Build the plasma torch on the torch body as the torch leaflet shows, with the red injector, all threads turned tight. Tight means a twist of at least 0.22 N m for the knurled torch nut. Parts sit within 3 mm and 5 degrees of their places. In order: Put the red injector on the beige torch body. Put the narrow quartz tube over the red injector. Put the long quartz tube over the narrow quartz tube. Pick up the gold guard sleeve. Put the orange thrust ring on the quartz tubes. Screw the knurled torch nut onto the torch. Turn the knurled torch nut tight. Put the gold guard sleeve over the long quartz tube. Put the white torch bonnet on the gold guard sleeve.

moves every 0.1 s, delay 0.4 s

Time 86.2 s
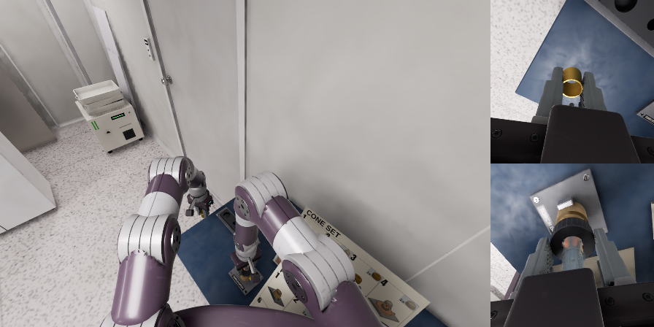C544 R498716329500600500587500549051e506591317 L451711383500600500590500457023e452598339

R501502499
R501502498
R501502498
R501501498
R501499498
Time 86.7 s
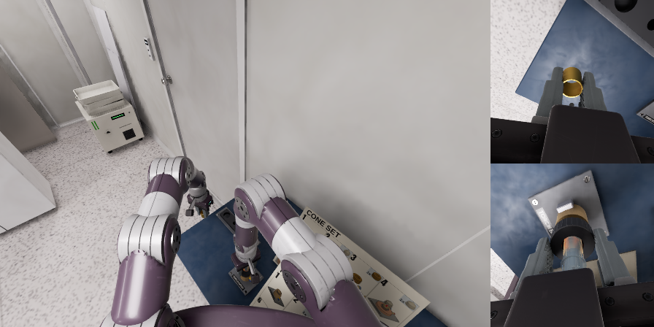C544 R498719329500600500587500549051e506593318 L451711383500600500590500457023e452598339

hold
hold
hold
hold
hold
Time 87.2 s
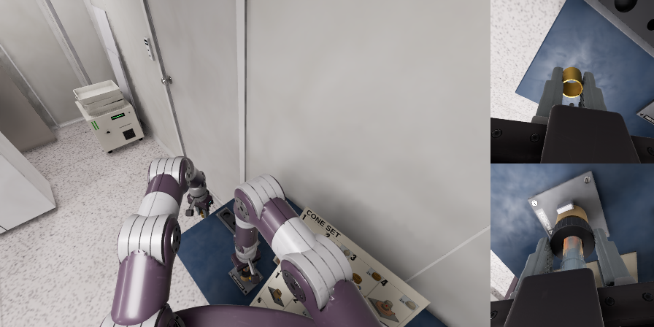C544 R498719329500600500587500549051e505594318 L451711383500600500590500457023e452598339

R501499498500522500500
R501499498500544500500
R501499498500552500500
R501499498500553500500
R501499498500554500500
R502499498500554499500
R502499498500553499500
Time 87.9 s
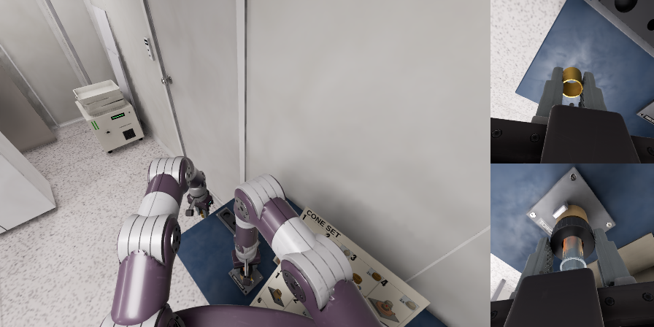C544 R498719329500600500599500510051e506594318 L451711383500600500590500457023e452598339

R502499498500553500500
R502499498500553500500
R502499498500554499500
R502499498500553499500
R502499498500553499500
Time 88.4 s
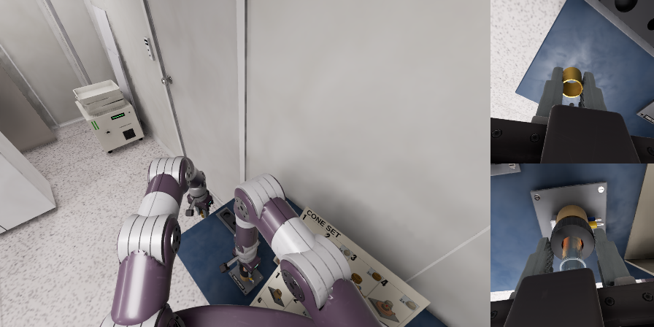C544 R498719329500600500563500423051e506594318 L451711383500600500590500457023e453598339

R502499497500553499500
R502499497500549499500
R502499497500531499500
R502499497500512499500
hold
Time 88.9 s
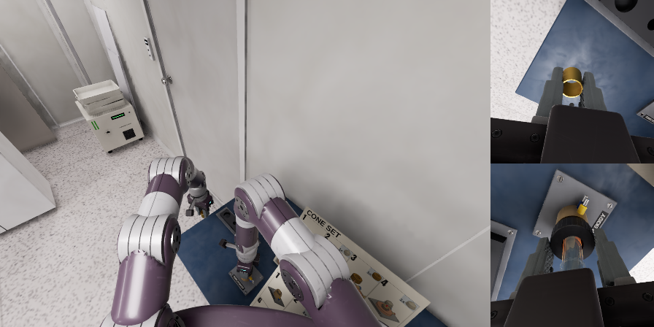C544 R498720329500600500479500402051e506594318 L451711383500600500590500457023e453598339

hold
R501499498500500500500
hold
hold
hold
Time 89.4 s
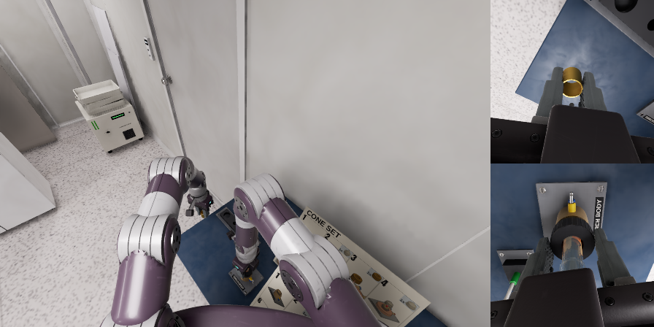C544 R498720329500600501436500423051e505594318 L451711383500600500590500457023e453598338

R501499499500500500500
hold
hold
hold
R501499499500500500512
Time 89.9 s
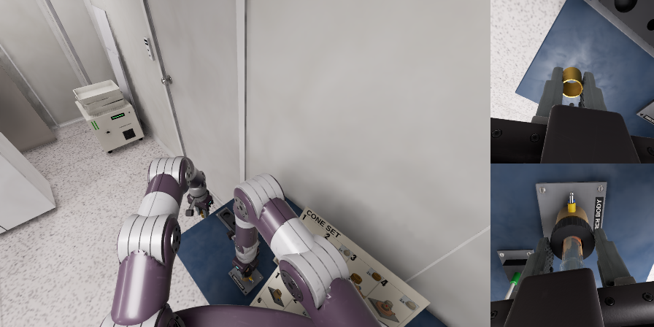C544 R498720329500600500436500423051e505594318 L451711383500600500590500457023e452598339

hold
hold
hold
hold
R501499498500485500500
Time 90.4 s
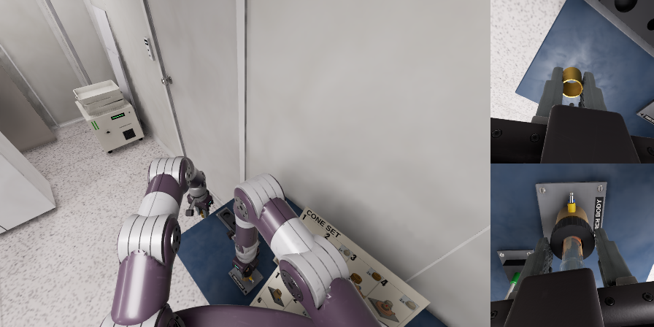C544 R498720329500600500436500424063e505594318 L451711383500600500590500457023e452598339

R501499498500463500500
R501499498500450500500
R501499498500447500500
R501499499499447500500
R501499499499447500500
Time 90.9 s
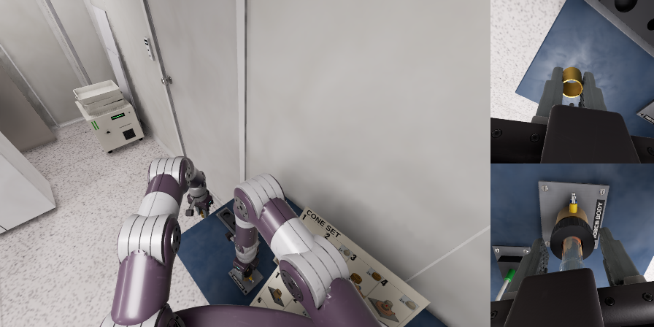C544 R498720329500600500449500414063e505594318 L451711383500600500590500457023e452598339

R501499499500447501500
R501499499500447501500
R501499499499447500500
R501499499499447500500
R501499498500446500500
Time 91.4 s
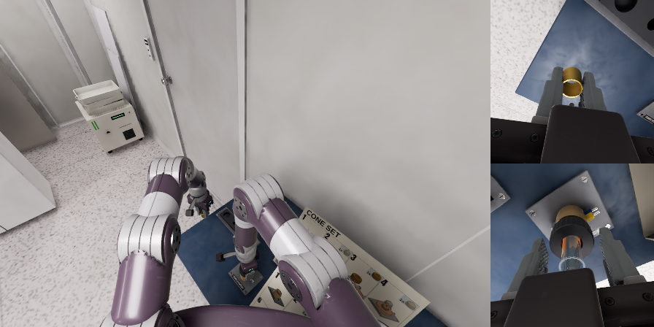C544 R498719329500600500544500410063e505594318 L451711383500600500590500457023e452598339

R501499499500446501500
R501499499499447501500
R501499499499448500500
R501499499500461500500
R501500499500481500500
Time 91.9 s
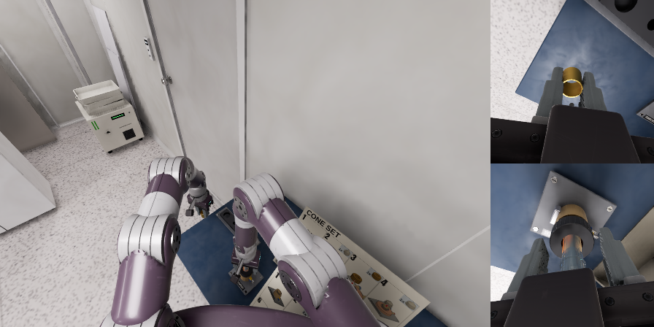C544 R498719329500600500599500488063e505593318 L451711383500600500590500457023e452598339

hold
R501499499500500500460
R501499499500501500460
R501499499500501500460
R501499499500500500490
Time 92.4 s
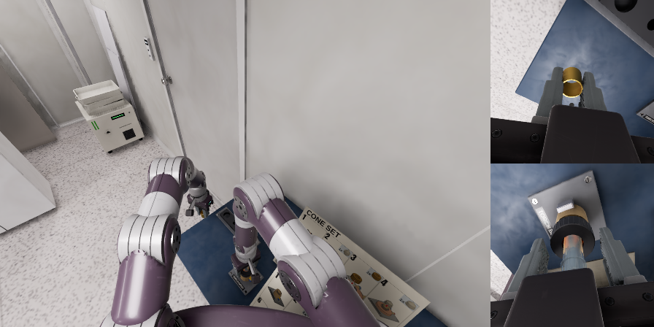C544 R498719329500600500586500552063e505593319 L451711383500600500590500457023e452598339

R501499499500500500490
R501499499500514500490
R501499499500536500500
R501499499501549500500
R501499499501553500500
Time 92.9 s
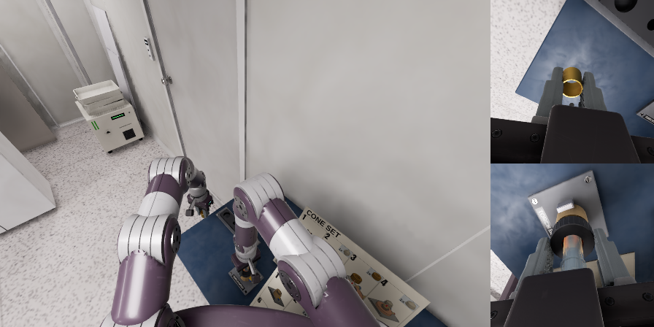C544 R498719329500600500586500551051e505593319 L451711383500600500590500457023e452598339

R501499499500554500500
R501499499500554500500
R501499499501554499500
R501499499501553499500
R502499499501553499500
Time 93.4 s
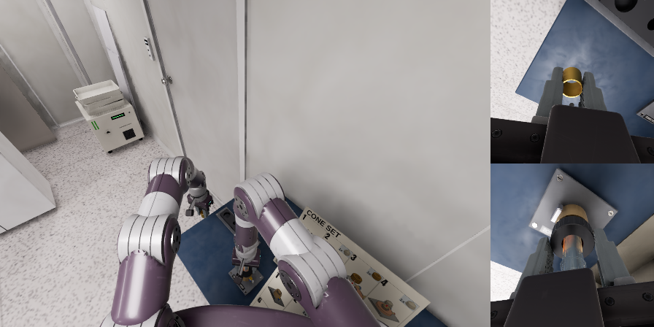C544 R498719329500600500598500480051e505593319 L451711383500600500590500457023e453598339

R502499498500554499500
R502499498500554499500
R502499498500553499500
R502499498500553499500
R502499498500554499500
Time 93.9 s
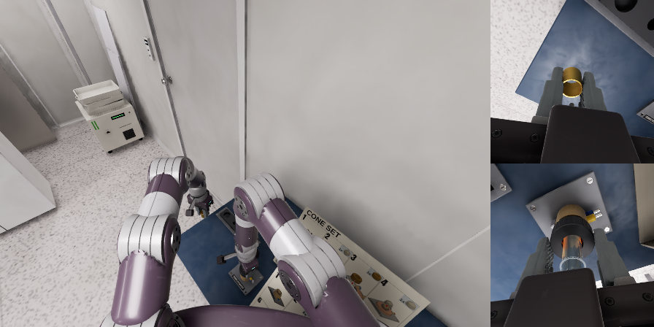C544 R498719329500600500536500407051e505593319 L451711383500600500590500457023e453598339

R502499498500540499500
R502499498500518499500
hold
hold
R502499498500500500512
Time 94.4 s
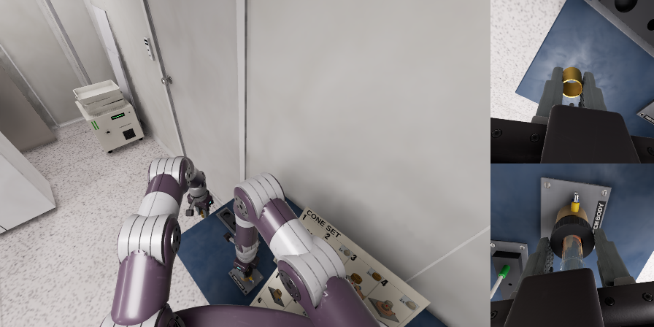C544 R498719329500600500442500418051e505594319 L451711383500600500590500457023e453598339

hold
hold
hold
R500499499
R500499499500486500500
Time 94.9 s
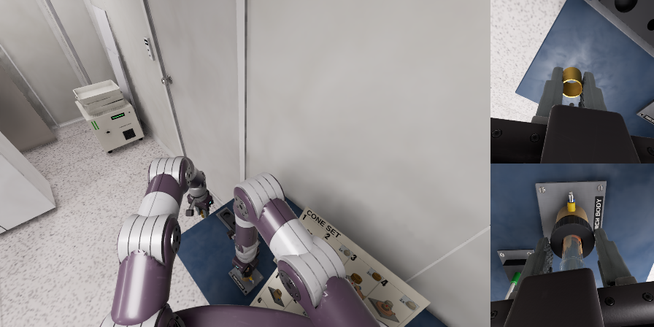C544 R498719329500600500435500424063e505593319 L451711383500600500590500457023e453598339

R501499499500465500500
R501499499500451500500
R501499499500448500500
R501499498500448500500
R501500498500448500500
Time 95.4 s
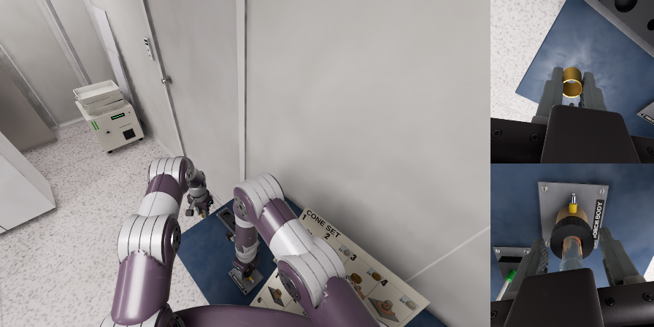C544 R498719329500600500448500415063e505593319 L451711383500600500590500457023e452598339

R501500499499447500500
R501499499499447501500
R501499498499447501500
R502499498499448501500
R501499499499447500500
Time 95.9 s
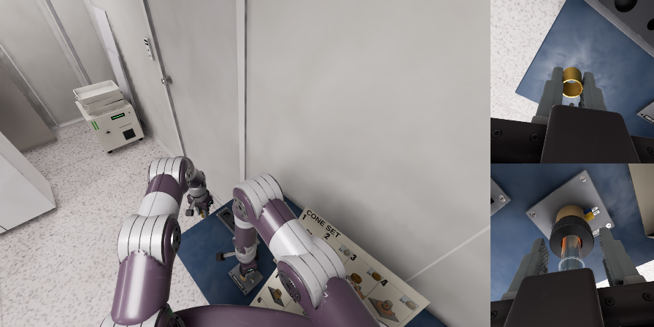C544 R498719329501600501541500409063e505593318 L451711383500600500590500457023e452598339

R501499499500447500500
R501500499500447501500
R501500499499448501500
R501499499499461500500
R501499499499482500500
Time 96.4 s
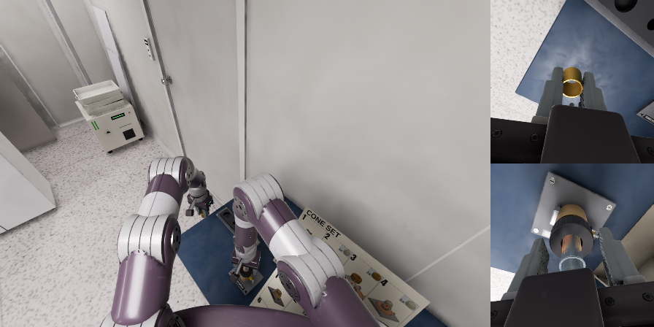C544 R498719329501600500599499484063e505593319 L451711383500600500590500457023e452598339

hold
R501499498500500500460
R501499498500501500460
R501499499500501500460
R501499499500500500490
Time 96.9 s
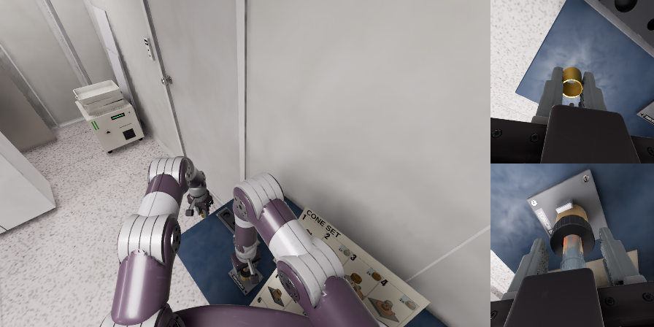C544 R498719329500600500588500547063e505593319 L451711383500600500590500457023e452598339

R501499499501500500490
R501499499501514500490
R501499499500535500500
R501499499500549500500
R501499499501553500500
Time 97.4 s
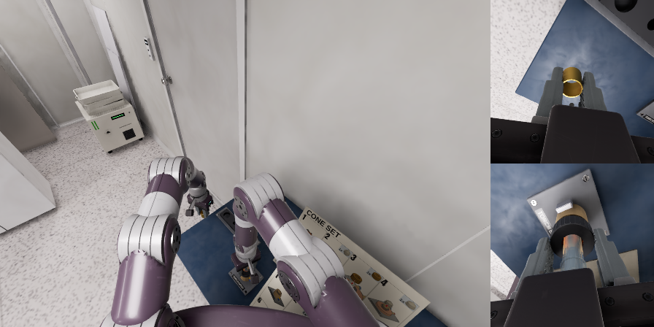C544 R498719329501600500588500547051e505593319 L451711383500600500590500457023e452598339

R501499499501554500500
R501500499501554500500
R501500499500554499500
R502499499500554499500
R502499499501554499500
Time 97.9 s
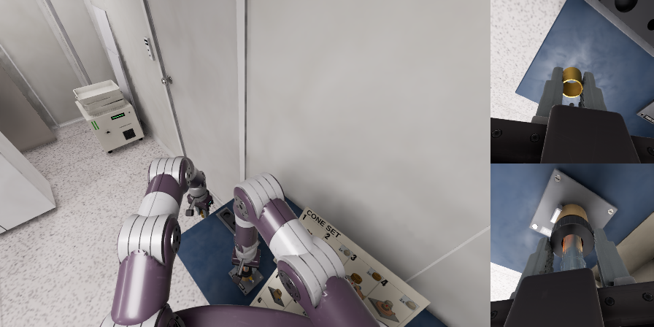C544 R498719329500600500597500476051e505593319 L451711383500600500590500457023e453598339

R502499498500554499500
R502499498500554499500
R502499498500554499500
R502499498500554499500
R502499498500554499500
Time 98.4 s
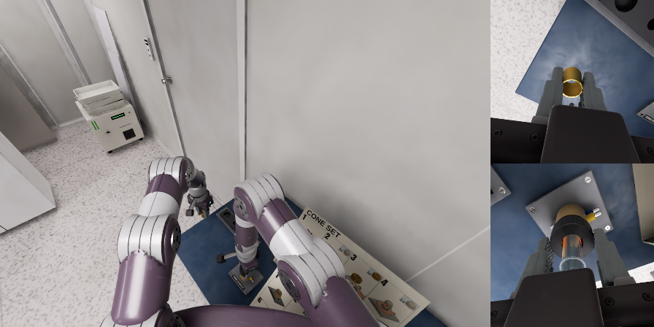C544 R498719329500600500541500409051e505594319 L451711383500600500590500457023e453598339

R502499497500540499500
R502499497500518499500
hold
hold
R501499499500500500500
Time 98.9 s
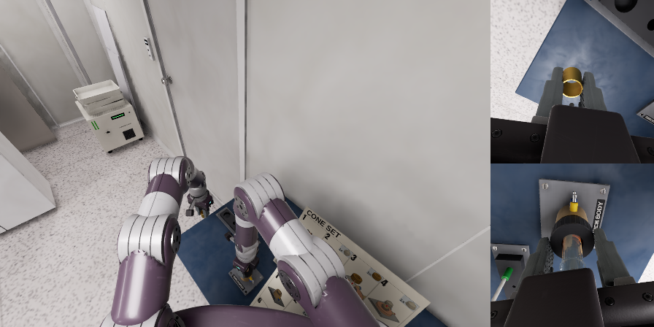C544 R498720329499600500438500421051e505594319 L451711383500600500590500457023e453598339

hold
hold
hold
hold
R501499498500500500513
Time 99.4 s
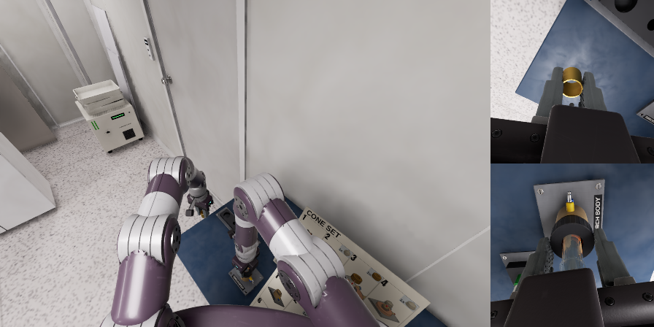C544 R498720329500600500432500427051e505594319 L451711383500600500590500457023e453598339

hold
hold
hold
R501499499500490500500
R502499499500469500500
R502500498500453500500
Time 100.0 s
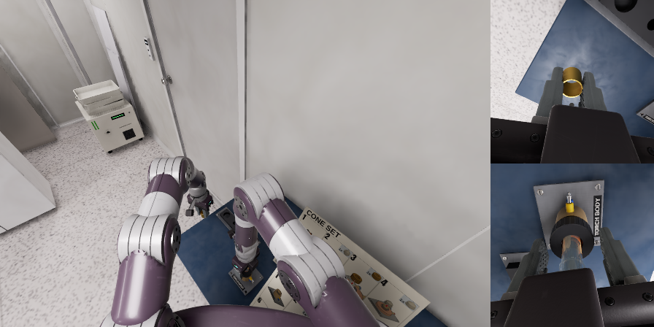C544 R498720329500600500432500427064e505594319 L451711383500600500590500457023e452598339

R501500498500447500500
R501499499500447500500
R501499499500447500500
R501499498500448501500
R501499498499447501500
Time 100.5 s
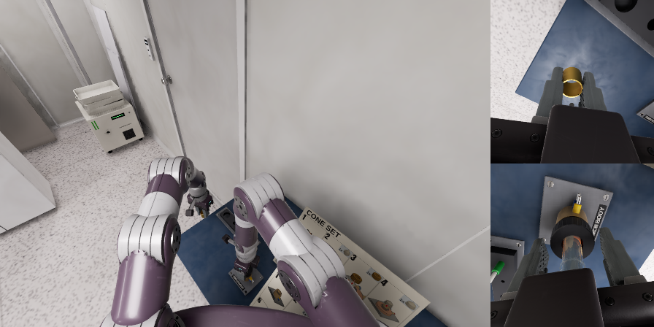C544 R498719329500600500456500410064e505594319 L451711383500600500590500457023e452598339

R502500499499447500500
R502500499499447500500
R501499499499447501500
R501499498499447501500
R501499498499447501500
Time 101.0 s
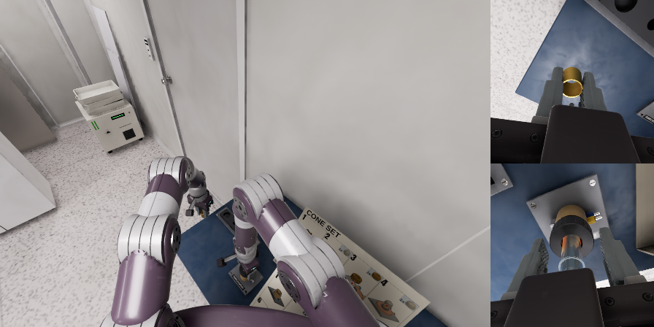C544 R498719329500600501560500420064e505593319 L451711383500600500590500457023e452598339

R501500499500447500500
R501500499500457500500
R501499499500478500500
hold
hold
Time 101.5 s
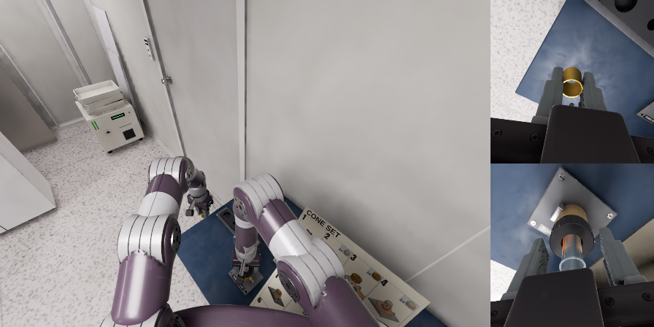C544 R498720329500600500600500496064e505594319 L451711383500600500590500457023e452598339

R501499498500500500460
R501499498500500500460
R501500499500500500460
R501500499500500501490
R501500499500510501490
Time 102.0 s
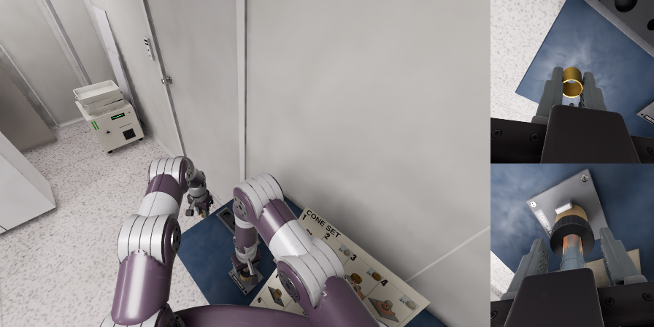C544 R498720329500600500590499545064e505594319 L451711383500600500590500457023e452598339

R501500499500531500490
R501500499500548500500
R501500499500554500500
R501500499501554500500
R501500499501554500500
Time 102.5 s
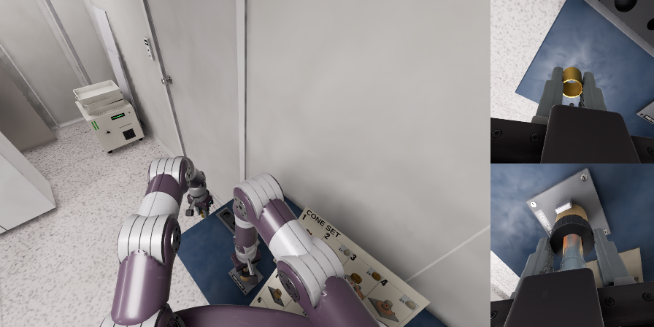C544 R498719329500600500592500540050e505594319 L451711383500600500590500457023e452598339

R502500499501554499500
R502500499501554499500
R502500499501554499500
R502500498500554499500
R503500498500554499500
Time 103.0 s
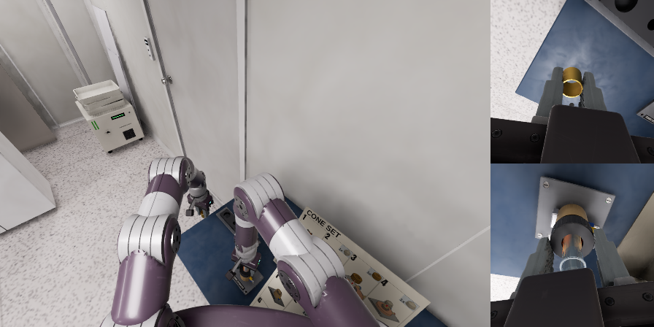C544 R498720329500600500591500458050e505594319 L451711383500600500590500457023e453598339

R503500498500554499500
R503500498500554499500
R503500497500554499500
R503500497500544499500
R503500497500523499500
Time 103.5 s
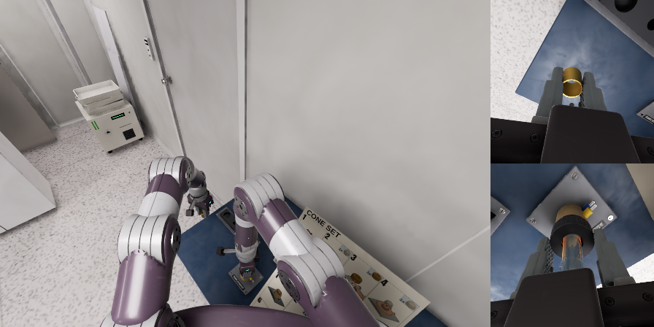C544 R498720330499600500503500400050e505594319 L451711383500600500590500457023e453598339

hold
hold
hold
R502500497500500499513
hold
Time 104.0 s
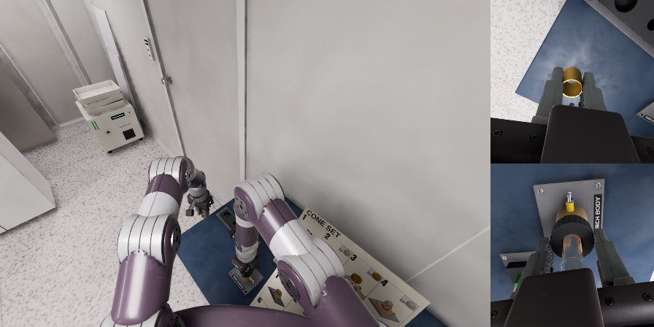C544 R498720330499600500430500428050e506594319 L451711383500600500590500457023e453598339

hold
hold
R501499499500490500500
R501499499500470500500
R501499499500454500500
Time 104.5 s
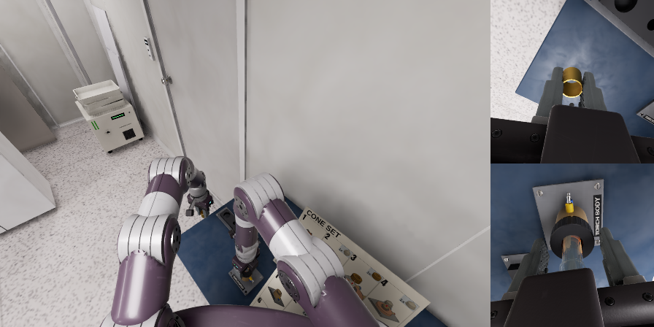C544 R498720329500600500430500429063e505594319 L451711383500600500590500457023e453598339

R501499499500449500500
R501499499500448500500
R501499499500448500500
R501499499500449501500
R501499498499449501500
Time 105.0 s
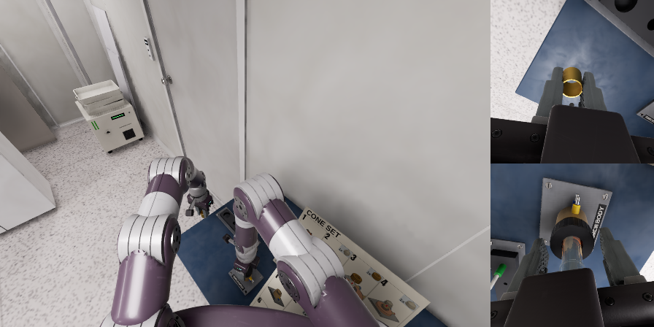C544 R498720329500600500462500407063e505594319 L451711383500600500590500457023e452598339

R501500498499449500500
R501500498499448500500
R501499499499448501500
R502499498499449501500
R502500498499449501500
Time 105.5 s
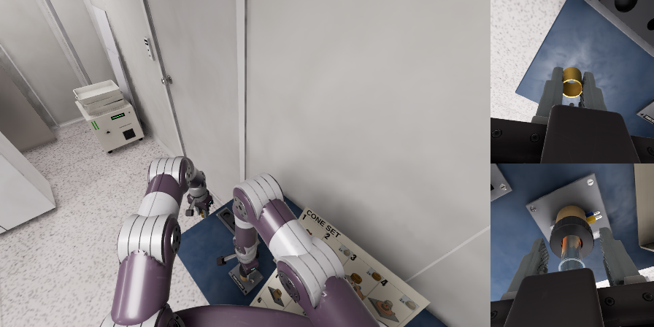C544 R498720329500600501555500416063e505594319 L451711383500600500590500457023e452598339

R501500499500448500500
R500499499500457500500
R501499499500478500500
hold
hold
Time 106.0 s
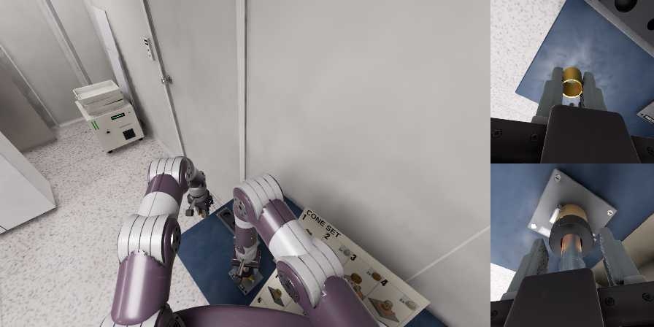C544 R498720329500600500600500497063e505594319 L451711383500600500590500457023e452598339

R501499499500500500460
R501499498500500500460
R501499498500500500460
R501499498500501500490
R501500498500511501490
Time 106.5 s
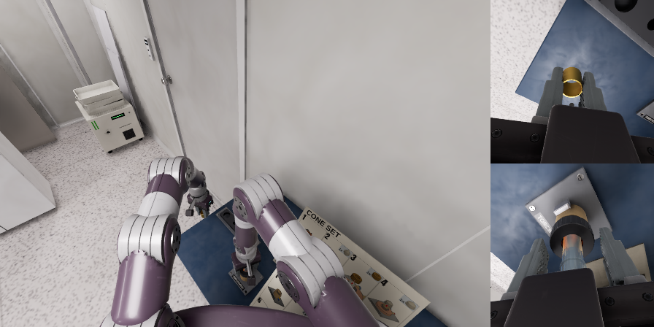C544 R498720329500600500593499536063e505594319 L451711383500600500590500457023e452598339

R501500498500531500490
R501500498500547500500
R501500498500553500500
R502500498500553500500
R502500498501554500500
